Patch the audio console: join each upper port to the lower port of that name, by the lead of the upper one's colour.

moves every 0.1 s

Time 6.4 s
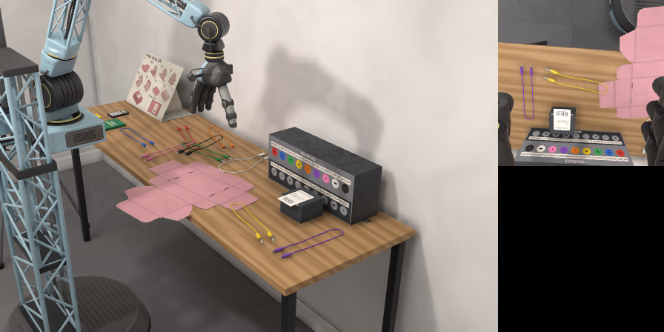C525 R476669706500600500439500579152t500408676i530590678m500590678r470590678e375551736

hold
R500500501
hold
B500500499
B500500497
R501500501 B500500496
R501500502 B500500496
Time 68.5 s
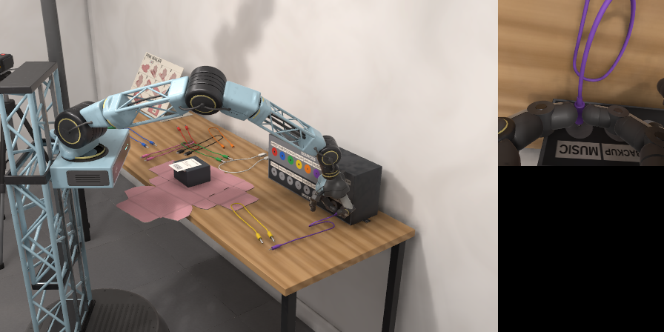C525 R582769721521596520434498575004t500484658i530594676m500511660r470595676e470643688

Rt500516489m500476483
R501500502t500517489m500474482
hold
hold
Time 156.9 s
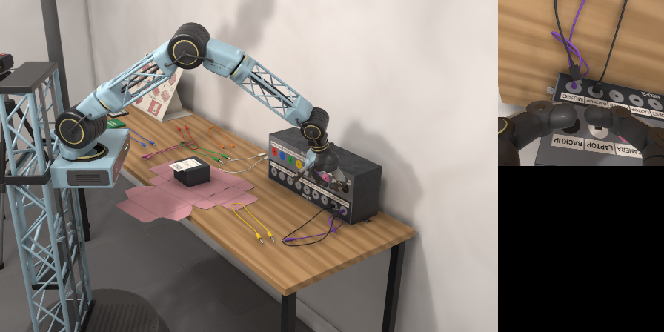C525 R572739714523594526424501565006t500484658i530625657m500513660r470625657e458613702

R504502493503483502500t500504500m500495500e508524469
R506504493503484502500t500504500m500495500e509528470
R508510497503486502500t500504500e512533475
R511520502502489502500t500504500e514537480
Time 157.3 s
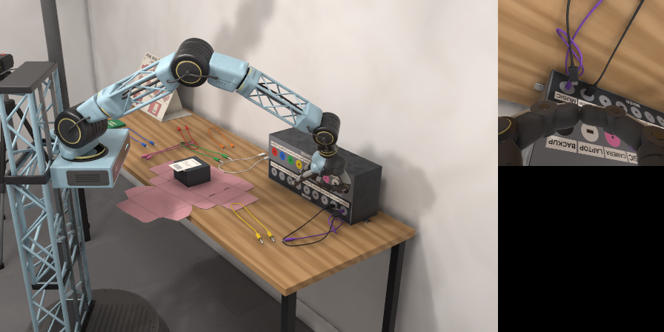C525 R574740711514593534412497547000t500487658i530625656m500508660r470625657e462624690

R514531507501493501500t500501499i500499501m500498499e516543481
R516537510501497500500t500501499i500497503m500496498r500497503e517544487
R516538510501499500500i500496504m500495498r500495504
R515534511t500502499i500494505r500494505
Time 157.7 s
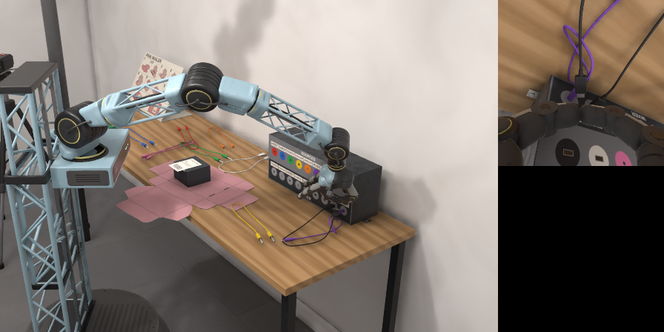C525 R580755715509593537408494539000t500488658i530623659m500507660r470622659e469642686

R511526509i500492506r500495504
R507517505i500492506r500494505
R503508502i500494505r500494504
Ri500495504
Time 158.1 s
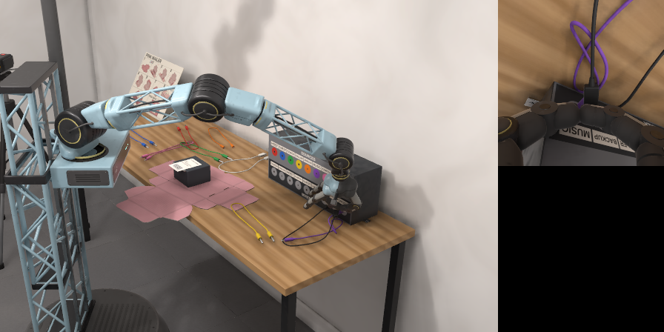C525 R584763717509593537408494539000t500487658i530615665m500507661r470617664e473649688

hold
Rt500501499m500497498r500497502
Rm500498498
R499499499t500498499i500503498m500502499r500502499
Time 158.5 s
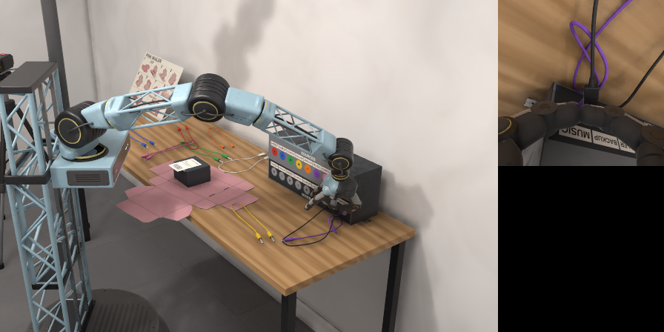C525 R584763717510593536408494539000t500487658i530611667m500507660r470611667e472649688

R498498497t500492500i500509493m500510500r500509493
R497498494501500499500t500489501i500513490m500514500r500513490
R496499493504501498500t500490500i500511491
R493502493508501498500t500494500r500506495e490505472
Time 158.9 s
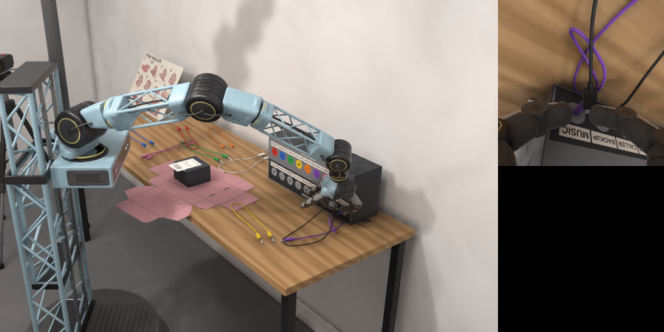C525 R582763715512591539408495540019t500478658i530624658m500520660r470623658e471648685

R491504494511502497500e487513459
R491507495514502496500i500502498e482520452
R491506497515503495500e481524451
R493505498512502496500e484523461
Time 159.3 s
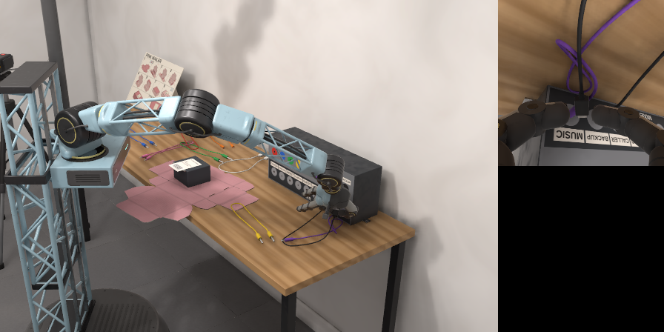C525 R579765714518582555409492541022t500476658i530622659m500521660r470624657e465655668

R496503499508501497500t500501500e489518474
Re495511487
R499501500
R500500500501500500500
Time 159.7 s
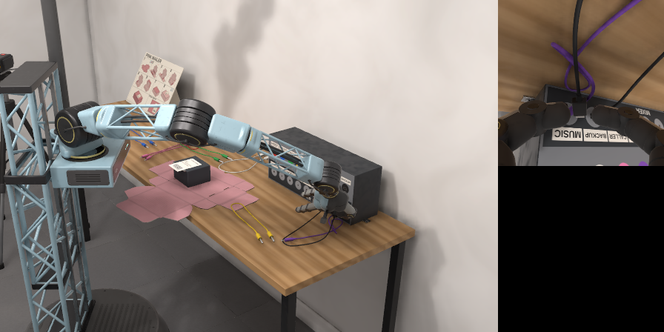C525 R578765714520579558409492541021t500477658i530622659m500521660r470624657e462659661

hold
R500500500
R499500500i500502498m500499500
R499502500t500502499i500501499m500496498r500499501
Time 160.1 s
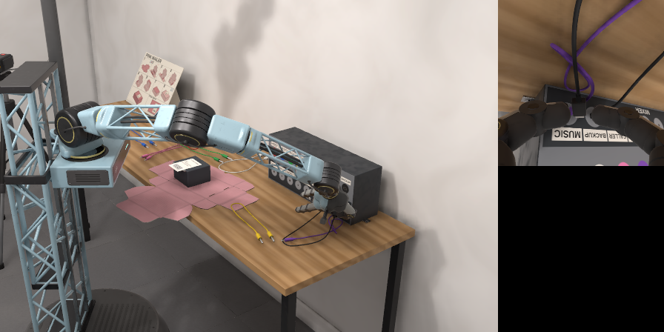C525 R578765714520578559409491541021t500477658i530622659m500521660r470624657e462660660

R500504500t500501500i500502498m500499500r500501500e500507497
R500507500i500504496e498511494
R500508500501500499500e498514492
R500507500e498512493
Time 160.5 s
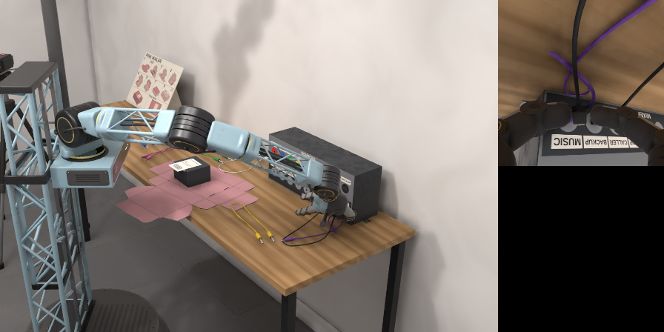C525 R578768714520578559409492541019t500478658i530622660m500520660r470625657e461664658

R500505500e498510494
R500503500e499506497
R500501500e500502499
hold
hold
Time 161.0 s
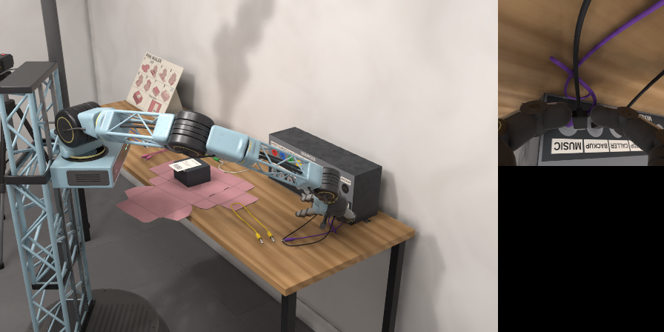C525 R578769714520578560409492541019t500478658i530622660m500520660r470624658e461666657

Rt500501500i500503497m500498500
Rt500505500m500495500
hold
Rm500495500
Rt500504500m500495500
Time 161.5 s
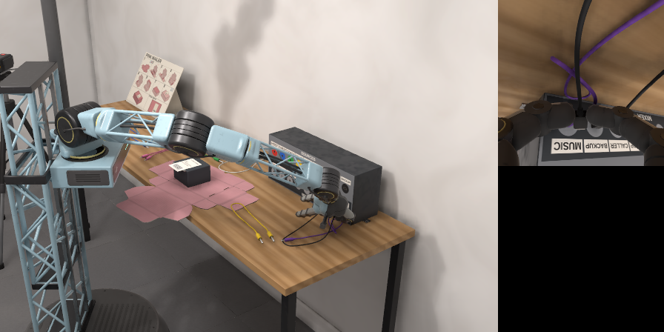C525 R578769714520578560409492541011t500482658i530621660m500516661r470624658e461666657

Rt500499500m500499500
Rt500502498i500502498m500493496r500499501
Rt500506495i500498501m500487492r500495504
Rt500510494i500495504m500484490r500491507
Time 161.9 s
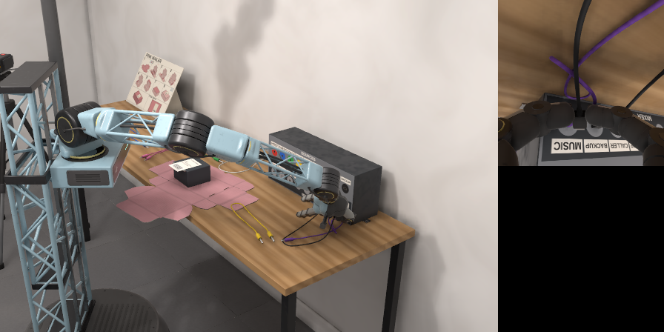C525 R578769714520578560409492541010t500481658i530617663m500514660r470621660e461666657

Ri500493505r500491507
Rt500511494i500495504m500483490r500492506
Ri500497502r500492505
Rt500512494i500499500r500492505
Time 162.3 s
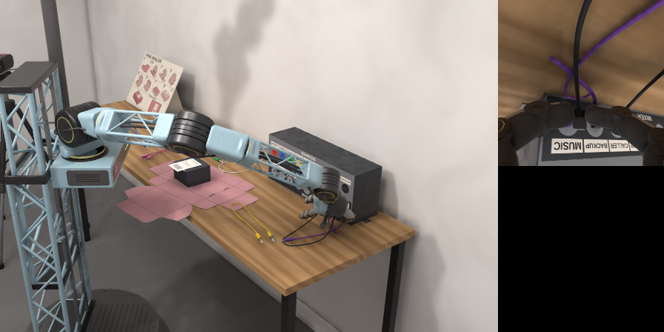C525 R578769714520578560409492541010t500481658i530608670m500514660r470610668e461666657

Rr500492505
Ri500501499r500492505
Rr500492505
Rt500512493m500483491r500493504e497504496
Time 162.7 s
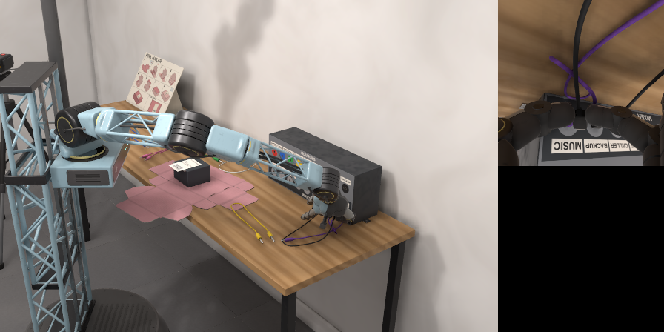C525 R578769714520578560409492541010t500481659i530603673m500514660r470602673e461666657

R500498500
R499496499e497503495
R499492497500502501500
R497489494498504501500
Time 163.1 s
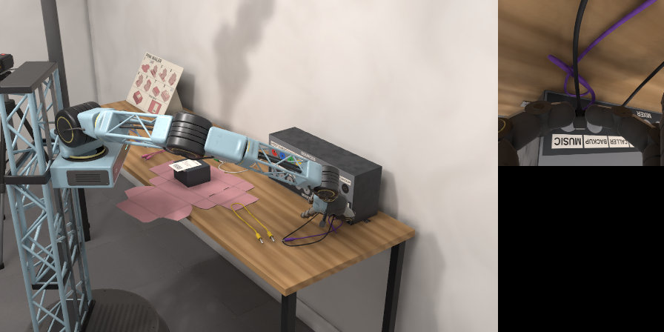C525 R578767713521578559410491543010t500482659i530603673m500515661r470598675e460667655

R496486490496507502500
R495483489494510503500
R495483488493512504500
R494484488493512505500
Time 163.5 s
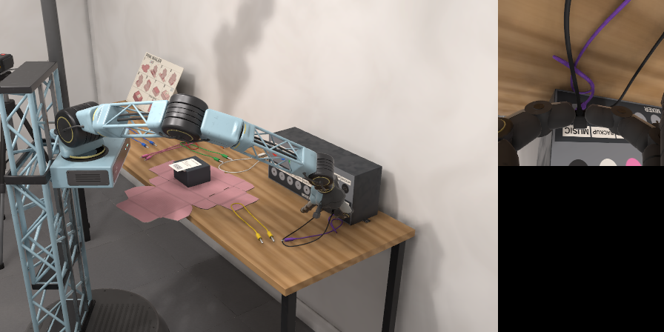C525 R576762709525583551416492554010t500482659i530603673m500515661r470598675e457654656

R495488490495510504500
R497492493497506503500
R499497496498503502500
hold
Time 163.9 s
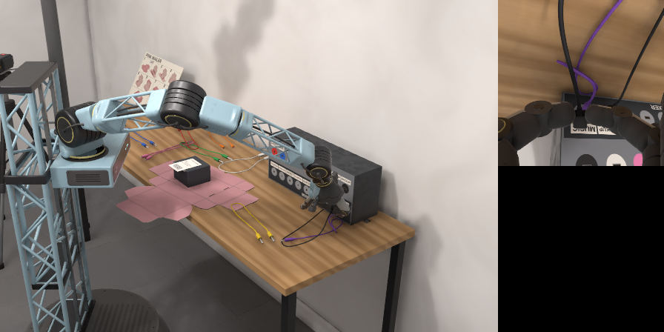C525 R575758706526586543423491563010t500482659i530603673m500515661r470598675e456645659

hold
hold
R499497501499501500500t500514491m500480488
R497494503498502500500t500519487i500506496m500472481
R495489505497504500500t500520486i500505497m500470479
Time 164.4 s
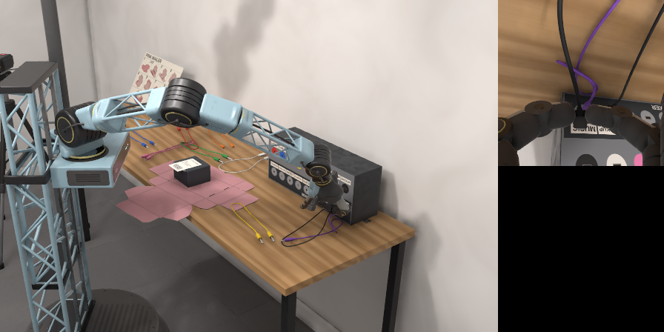C525 R575758706526587542423492564010t500482659i530603673m500515661r470598675e456643660

R493485507495507501500t500521486m500469479r500499500
R492482509494509502500
R491479511493510502500t500521485r500499500
R491480509493509503500r500498501
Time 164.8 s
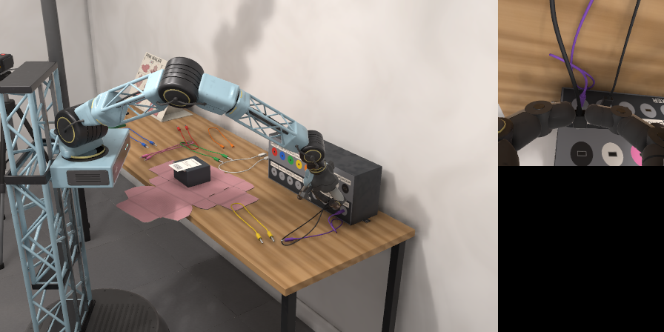C525 R572752709529590534430495572009t500482659i530607671m500514661r470597676e454629669

R492482507494508503500
R495487505496506502500
R496492503497504501500
R498496501
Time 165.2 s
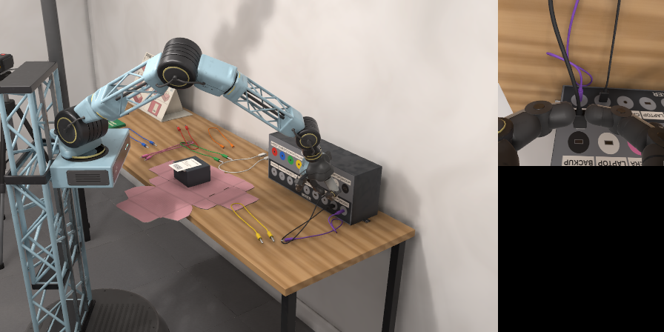C525 R569745711529593524439499579009t500482659i530608670m500514661r470595676e453619678

hold
hold
hold
R502500502
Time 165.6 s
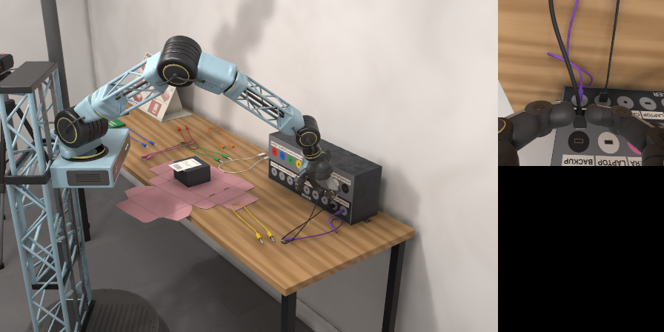C525 R569745711529593523439499579009t500482659i530608670m500514661r470595676e453618678

R505500504500500499500
R510501507500500497500
R513501510500500496500
R514502511499500496500
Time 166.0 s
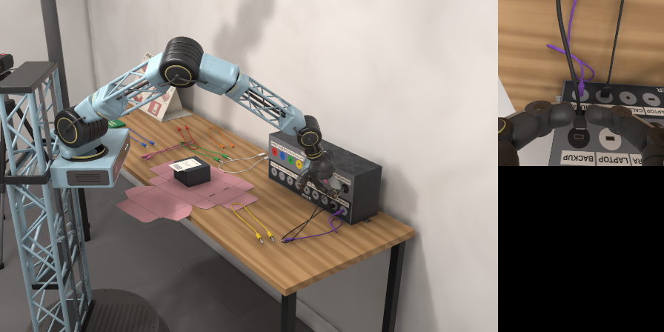C525 R572745714532592523439501579009t500482659i530608670m500514661r470595676e454620680

R514501510499501496500
R511501509
R507500505500500498500
R504500503
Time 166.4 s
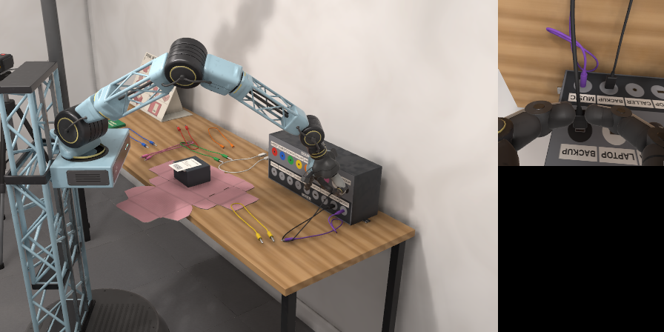C525 R577746717535591522440504580009t500482659i530608670m500514661r470595676e457621683

R501500501500500499500
hold
hold
R501500500
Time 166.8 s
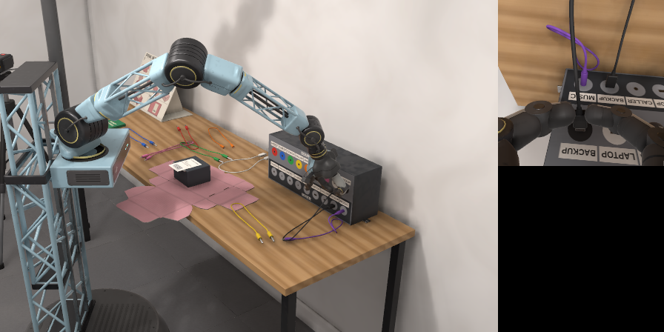C525 R577746718536591522440504580009t500482659i530608670m500514661r470595676e457621683

R502500501
R504501503
R505502503
R505503503
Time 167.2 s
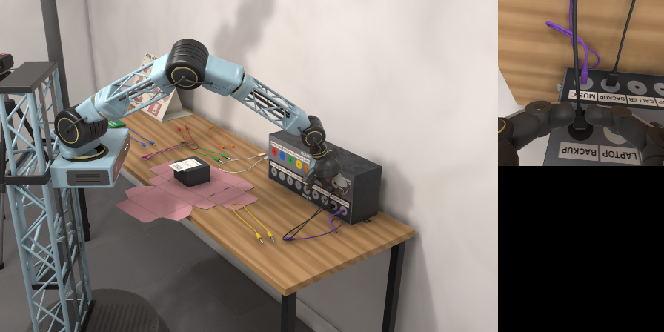C525 R579746719536591522440504580009t500482659i530608670m500514661r470595676e458622684

R504503503
R504502504
R504500504
R505499504
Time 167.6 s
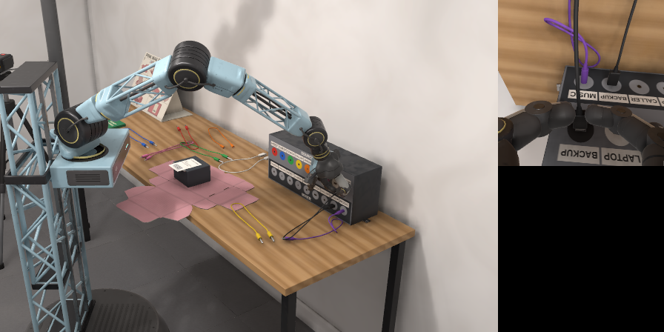C525 R580747720536591522440504580009t500482659i530608670m500514661r470595676e459623685

R505499503
hold
R503499503
R503499503
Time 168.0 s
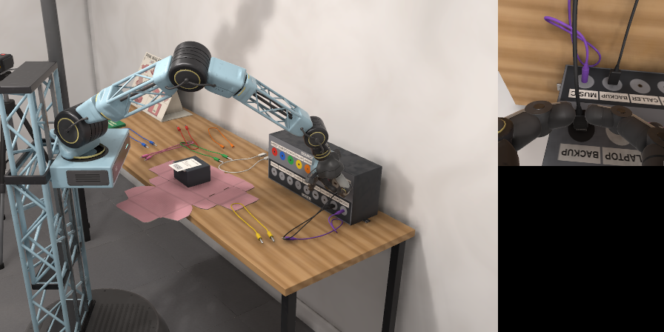C525 R581747720536591522440504580009t500482659i530608670m500514661r470595676e459624685

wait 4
R504499504t500522484m500470480
hold
hold
hold
R504499504
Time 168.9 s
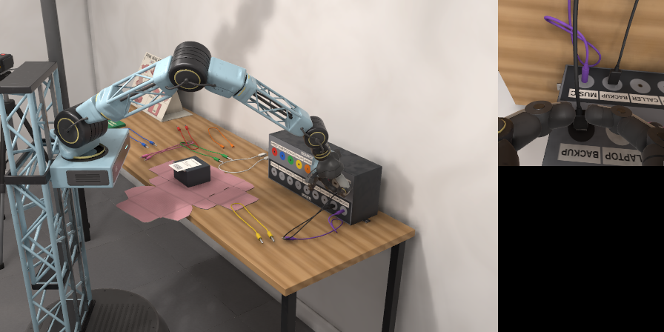C525 R581747720536591522440504580009t500482659i530608670m500514661r470595676e460624685

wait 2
R503499503
R502499503
R500499501
R497499499
R495498497
R493497495
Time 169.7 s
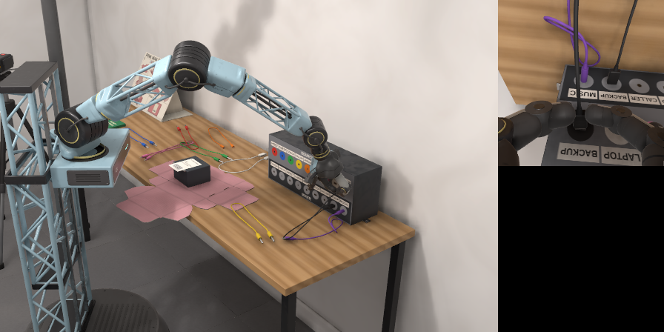C525 R580747720536590522440504580009t500482659i530608670m500514662r470595676e459623684

R491496494
R493495495
R496497497t500520485m500468476
Rt500518487m500466473
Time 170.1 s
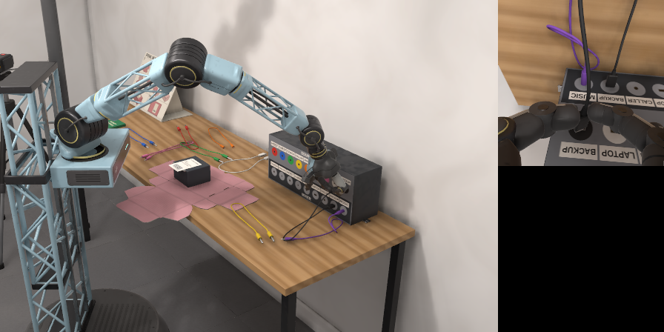C525 R577746718536591522440505580003t500490651i530608670m500516666r470595676e457621683

Rt500512497m500464470
R501500501t500505505m500472477
Rm500472477
Rt500505504m500471476
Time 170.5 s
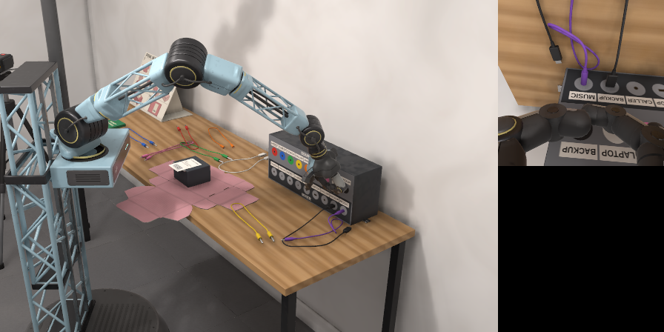C525 R578746718536591522440504580000t500497645i530608670m500509662r470595676e457621683

Rt500506504m500470475
Rt500506503
Rm500469474
Rt500504504i500497502m500471476r500496501
Rt500502505i500494504m500475481r500492503
R499498500t500499507i500492505m500480485r500491504
R498495499t500497508i500493504m500484488r500492503
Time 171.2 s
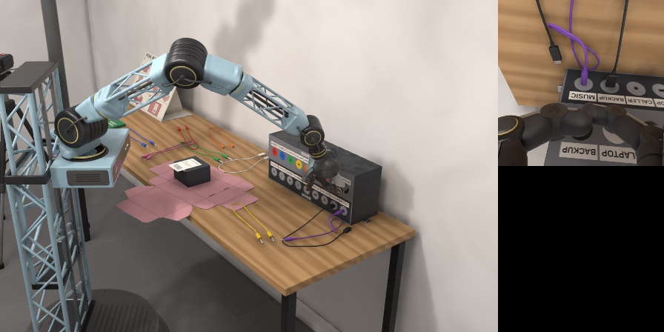C525 R578746718536591522440504580000t500498647i530604673m500510663r470590678e457621683

R497492496t500494508i500499500m500488490r500501500
R495489492500500501500t500488509i500507495m500498493r500517492
R496489486500499504500t500482510i500523483m500507496r500531483
R500489480499497507500t500482509m500509496r500526485
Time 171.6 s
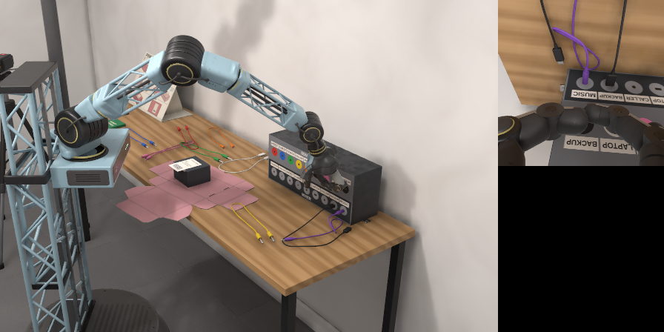C525 R576741715534591522439504579000t500491652i530607670m500512661r470601674e454619681

R506495475499496509500i500517487r500516490
R512502473499495511500t500494502m500504500r500512491
R513513475499496511500i500504497r500510492
R513523481498496509500
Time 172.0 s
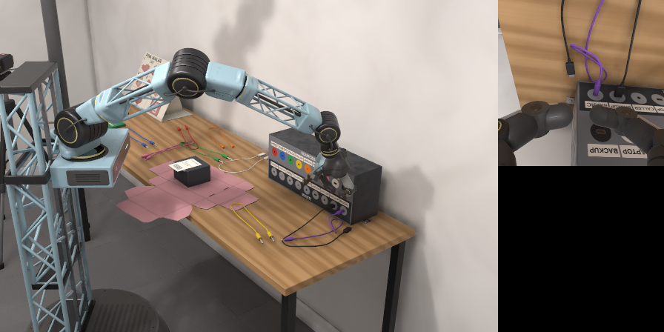C525 R579741705521595523435497576017t500479657i530624657m500519660r470619662e460629679

R509529488498498506500
R506531494499499503500
R502527498
R501520499
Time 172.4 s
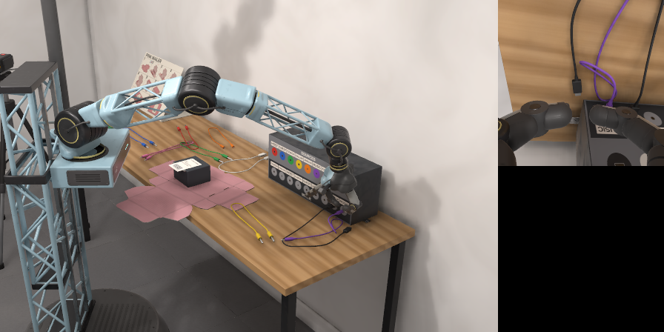C525 R582754701513597522433492574018t500478658i530625657m500519660r470624657e466642680

R500510500
R500504500
hold
hold
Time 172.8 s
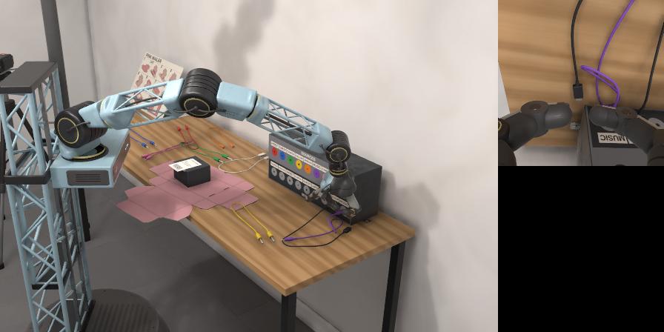C525 R582757701514597522433493574018t500478658i530625657m500519660r470624657e467643680

R501504501499499500500
R502510502498497501500
R504520505497495502500
R506527506497494502500
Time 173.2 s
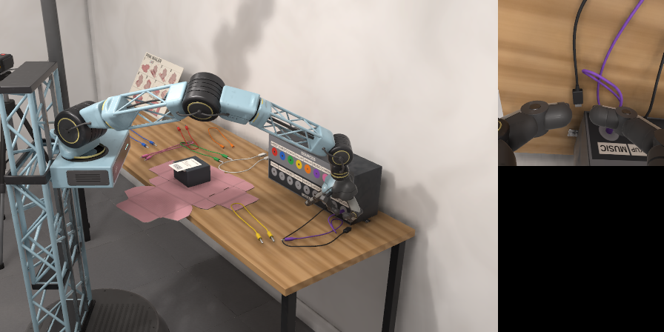C525 R583762702511598519429494571018t500478658i530625657m500519660r470624657e469646682

R507530506497494502500
R506530504497494501500
R504528504
R501525502499499500500
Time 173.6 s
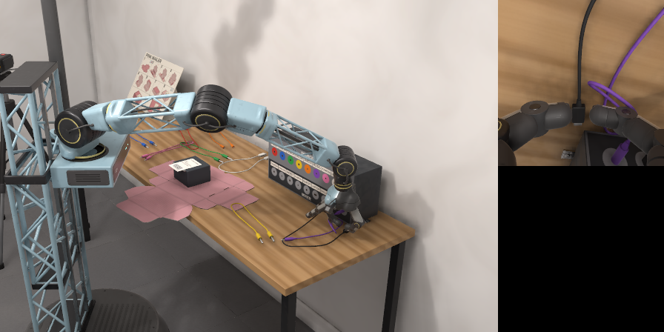C525 R585775703508598517425494566018t500478658i530625657m500519660r470624657e474657686

R500519500499500500500
R500515500
R500509500
R500506500
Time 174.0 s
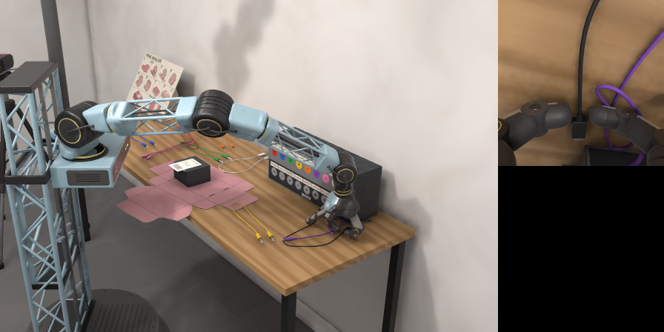C525 R585780704508598517425494566018t500478658i530625657m500519660r470626656e475662687

hold
R500502500
Rr500498502
hold
Rt500502501m500498500
Rt500505501m500495500r500499501
Rt500505500
